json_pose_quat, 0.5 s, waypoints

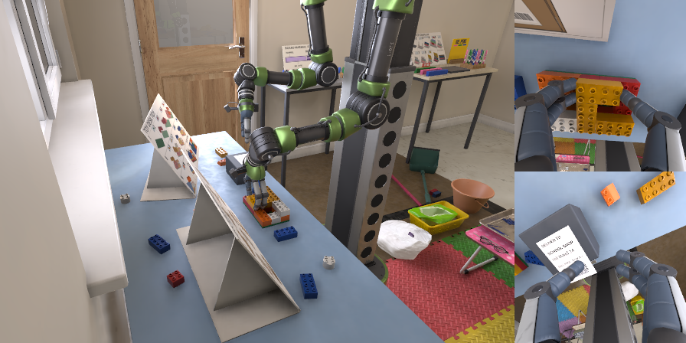R 339 -171 137, 0 0 -100, -35 -94 -1, 46, tips 0 -32 145, 12 31 147, -12 30 146. L 445 134 47, 2 1 -100, -1 -100 -1, 57, tips 0 35 144, 12 -39 146, -12 -39 146. Base. Camera 843 1001 660, -38 -80 -47, -91 42 1
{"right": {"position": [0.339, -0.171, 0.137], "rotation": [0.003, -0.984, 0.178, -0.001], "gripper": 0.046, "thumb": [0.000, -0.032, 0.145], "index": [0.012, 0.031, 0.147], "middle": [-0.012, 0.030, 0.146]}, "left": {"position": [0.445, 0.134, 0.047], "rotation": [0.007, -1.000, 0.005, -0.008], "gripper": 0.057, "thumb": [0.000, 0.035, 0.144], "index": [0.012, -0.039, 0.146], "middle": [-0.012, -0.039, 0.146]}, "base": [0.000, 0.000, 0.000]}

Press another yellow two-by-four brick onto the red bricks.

{"right": {"position": [0.414, -0.238, 0.093], "rotation": [0.002, -0.881, 0.473, 0.000], "gripper": 0.045, "index": [0.012, 0.030, 0.147]}, "left": {"position": [0.446, 0.136, 0.067], "rotation": [0.007, -1.000, 0.001, -0.004], "gripper": 0.066, "thumb": [0.000, 0.039, 0.144], "index": [0.012, -0.044, 0.146], "middle": [-0.012, -0.043, 0.146]}}
